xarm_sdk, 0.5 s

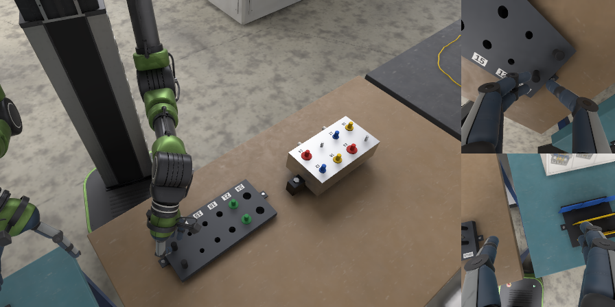R 645 -137 204, 53 2 -85, 14 -99 6, 126, tips 0 -75 146, 12 74 147, -12 74 147. L 620 131 69, 0 0 -100, 78 -63 0, 24, tips 0 21 145, 12 -19 146, -12 -20 146. Base. Camera 1017 153 896, -58 20 -79, 33 94 0
right.set_servo_cartesian([644.9, -137.3, 204.0, 175.7, -31.9, 10.1])
right.set_gripper_position(850)
right.move_thumb(0.0, -74.8, 145.6)
right.move_index(11.5, 73.7, 146.7)
right.move_middle(-11.5, 73.7, 146.7)
left.set_servo_cartesian([620.1, 131.4, 68.7, -179.9, 0.1, 51.0])
left.set_gripper_position(160)
left.move_thumb(0.0, 21.1, 145.3)
left.move_index(11.5, -19.4, 146.1)
left.move_middle(-11.5, -20.1, 146.3)
base.move(0.0, 0.0, 0.0)

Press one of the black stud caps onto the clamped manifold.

right.set_servo_cartesian([645.0, -137.4, 203.9, 175.7, -31.9, 10.1])
left.set_servo_cartesian([619.9, 131.9, 43.1, -179.9, 0.1, 51.0])
left.set_gripper_position(120)
left.move_thumb(0.0, 16.9, 145.1)
left.move_index(11.5, -17.4, 146.1)
left.move_middle(-11.5, -16.3, 146.3)
